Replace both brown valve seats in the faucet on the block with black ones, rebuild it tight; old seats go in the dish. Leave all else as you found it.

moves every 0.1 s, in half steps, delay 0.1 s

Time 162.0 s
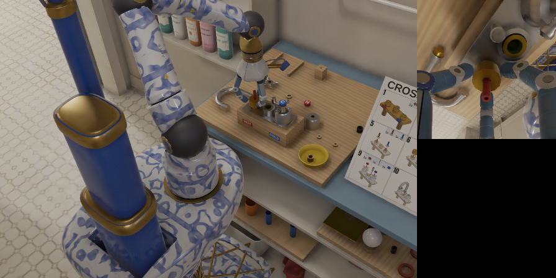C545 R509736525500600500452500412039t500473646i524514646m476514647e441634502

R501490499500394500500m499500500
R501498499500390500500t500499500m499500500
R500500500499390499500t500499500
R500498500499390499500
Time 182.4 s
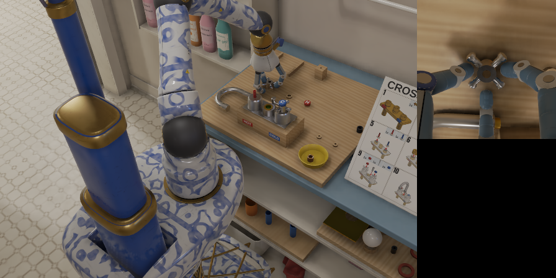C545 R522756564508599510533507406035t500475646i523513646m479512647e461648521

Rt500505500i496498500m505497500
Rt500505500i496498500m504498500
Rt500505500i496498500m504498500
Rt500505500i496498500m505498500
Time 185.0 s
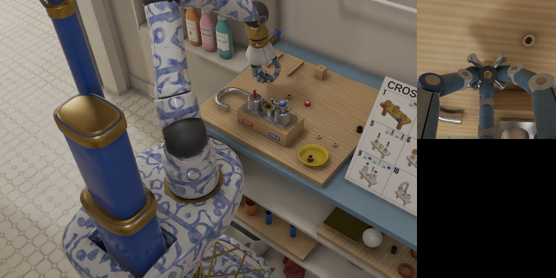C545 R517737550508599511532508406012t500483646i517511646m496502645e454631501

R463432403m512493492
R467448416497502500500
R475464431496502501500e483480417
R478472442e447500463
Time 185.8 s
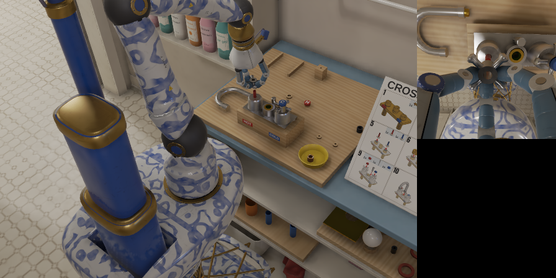C545 R506720522508599510531507405012t500483646i517511646m496502645e442622473

hold
R499514501510500490500
R496528501519500483500i485489491m512494492
R497526500519500483500
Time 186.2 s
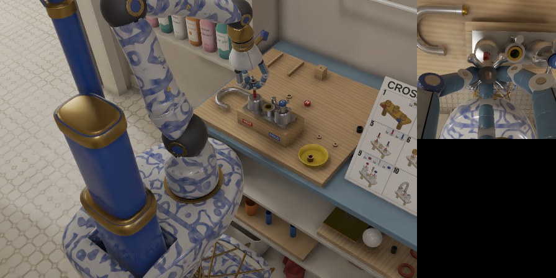C545 R506722522512598514532510406012t500483646i517511646m496502645e438623471

R501520501514500486500
R501512501508500491500
R500506500
hold
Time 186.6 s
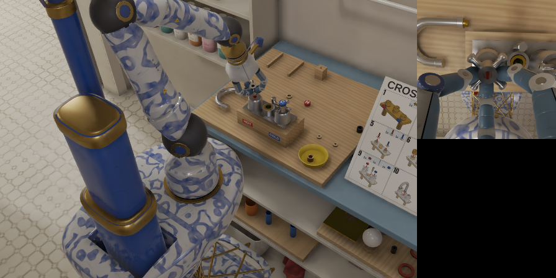C545 R506726523520595523533516407012t500483646i517511646m496502645e436623469

R503500503
R503500503
R503500503499500501500
R503500503493500507500m512495493
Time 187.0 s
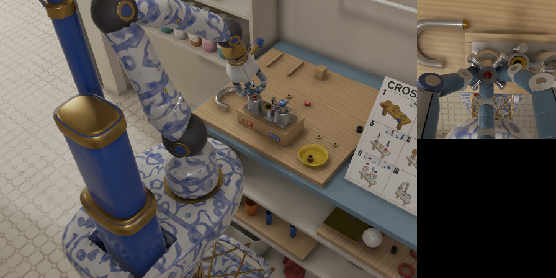C545 R507727523520595523533516407011t500483646i517511646m496502645e437623470

R503502503486500512500e538492515
R504500504482500516500
R503500503482500516500
R503500503489500512500
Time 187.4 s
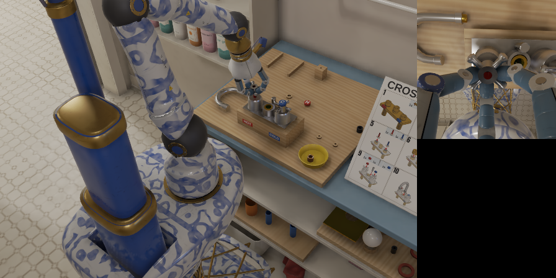C545 R507727523511599513532509406012t500483646i517511646m496503645e447621474

hold
R500498500500500500500
hold
R500502500
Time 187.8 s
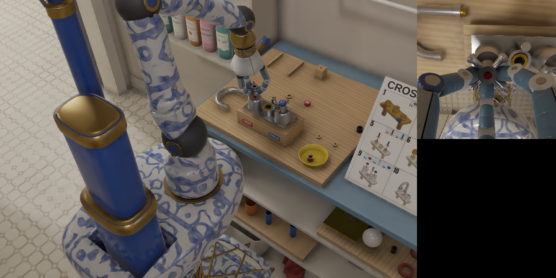C545 R507727523508599509531506405012t500483646i517511646m496503645e449621474

R500510500t500510495i487490493m509497495
R500520500t500508496i489492494m507498496
R500520500
R500514500t500509496i488491494e516498498
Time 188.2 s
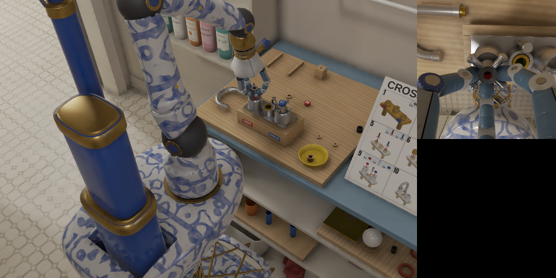C545 R507730523508599509531506405012t500483646i517511646m496503645e451621475

R500508500i489491494
hold
hold
Rt500506497i492493496m505498497
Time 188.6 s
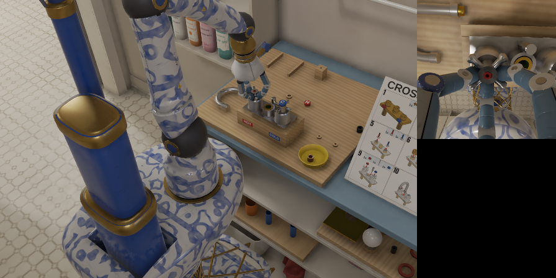C545 R507731523508599509531507405013t500482646i517511646m496503645e453620475

Rt500502499i497498499m502499499
Rt500499500i501500500m499500500
Rt500499500i501501500m499501500
Rt500498500i501501500m498501500
Rt500498500i502501500m498502500
Rt500494500i505502500m493504500
Rt500489500i510505500m483509501
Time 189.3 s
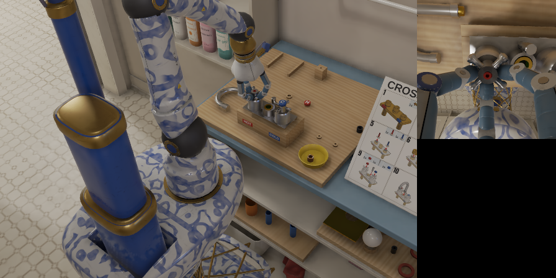C545 R507731523508599509531507405021t500479646i520513646m492505645e453620475

Ri508504500m482510501
Rt500496500i504502500
Ri500499500
hold
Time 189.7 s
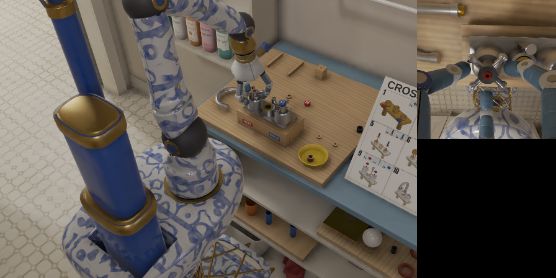C545 R507731523508599509531507405044t500470646i527516646m475514646e453620475

R500496500i499499500
R500474500
R500454500
R507452501497492500500t500499500
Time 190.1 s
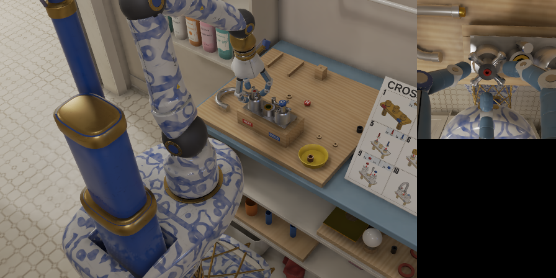C545 R507726523508599510531507405044t500471646i526515646m474515646e449621473

R517464505496484501500
R530486509496480501500
R537504511494480500500e571492496
R541508515496480499500e551500516
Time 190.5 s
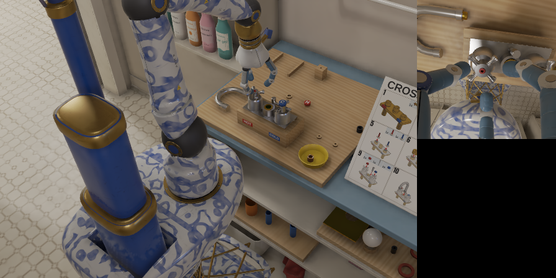C545 R513722525506600507544504410044t500470646i526515646m474515646e457620472

R540508516497478500500e515510548
R550520517496474501500e500524589
R577538527493464502500e521542620
R595556533493456502500e559552618
